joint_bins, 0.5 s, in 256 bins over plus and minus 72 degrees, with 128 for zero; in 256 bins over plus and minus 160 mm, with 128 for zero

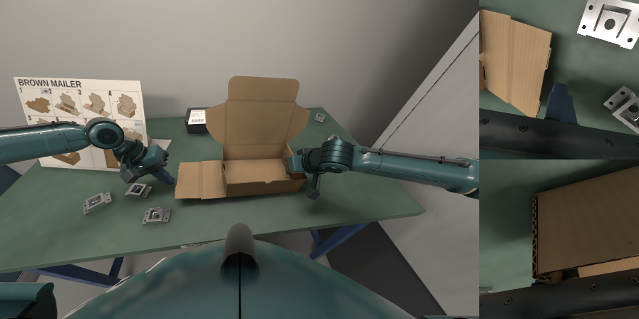R joints 75 57 -92 123 46 -62 70, 475 -177 25, 54 17 -83, -15 98 11, 9. L joints 100 66 -113 115 101 -57 53, 413 221 40, 7 -37 -92, -16 91 -38, 0. Torso joints 336. Base. Head 0 46. Camera 110 0 445, 70 0 -72, 0 -100 0

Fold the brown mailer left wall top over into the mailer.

128 127 128 128 126 126 129 9 128 118 129 128 126 131 138 0 128 128 128 128 128 128
